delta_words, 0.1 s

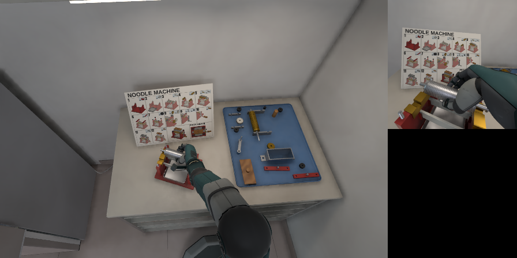R -66 878 407, -56 80 23, 31 -6 95, 28, tips 14 26 124, 24 69 125, 5 69 125. Base. Camera 1012, 0 85 53, 100 0 0

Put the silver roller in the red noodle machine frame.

R down 3 tipaway 0 close 15t505539483i498480493m500480491 B500500500
